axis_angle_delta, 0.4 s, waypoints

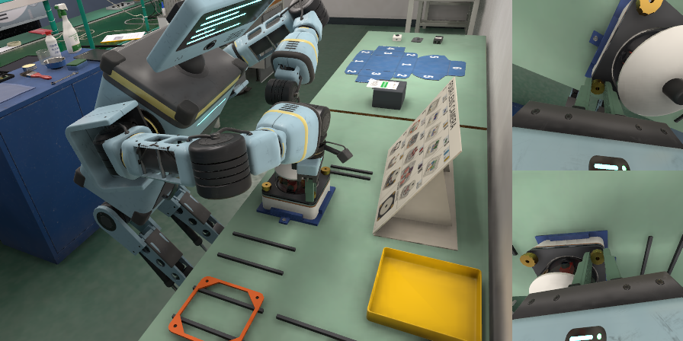R 465 -66 84, 0 1 -100, 8 -100 -1, 22. L 352 69 84, 0 0 -100, 17 -99 0, 22. Base. Camera 668 -869 700, -33 77 -55, 93 35 -7

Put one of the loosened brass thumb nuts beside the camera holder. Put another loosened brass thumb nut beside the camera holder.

right position: 0.0 -0.1 0.3; rotation: 0.00 -0.01 1.00 40.3; gripper: 0.0
left position: -0.2 0.0 0.3; rotation: 0.00 0.00 1.00 40.8; gripper: 0.0
